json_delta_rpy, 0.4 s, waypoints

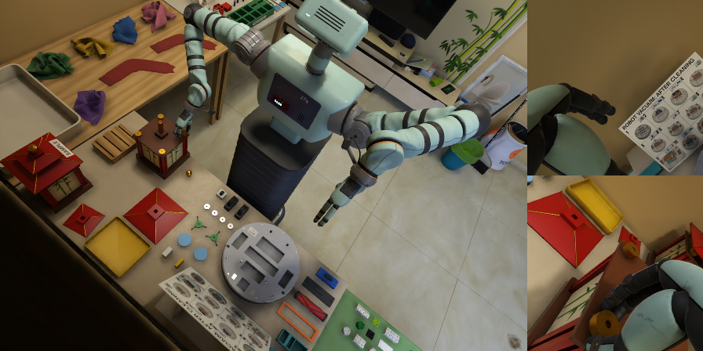R 222 -349 195, 0 0 -100, 100 -5 0, 25, tips 14 19 105, 20 55 106, 5 57 106. L 363 293 641, 1 0 -100, -100 -1 -1, 81, tips 13 10 103, 18 -89 104, 3 -90 105. Base. Camera 816 234 1320, -51 -15 -85, -59 77 22

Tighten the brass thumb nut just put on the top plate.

{"right": {"position": {"x": -0.7, "y": 0.8, "z": 0.4}, "rotation": {"roll": 0.4, "pitch": 0.3, "yaw": 43.7}, "grip": 0.42, "thumb": {"thumb_x": -0.9, "thumb_y": -3.0, "thumb_z": -0.4}, "index": {"index_x": 0.0, "index_y": 7.5, "index_z": -1.0}, "middle": {"middle_x": 0.0, "middle_y": 5.4, "middle_z": -0.7}}, "left": {"position": {"x": 0.9, "y": -0.8, "z": 0.0}, "rotation": {"roll": 0.1, "pitch": 0.1, "yaw": 0.0}}, "base": {"forward": 0.0, "left": -0.1, "turn_left": 0.0}}
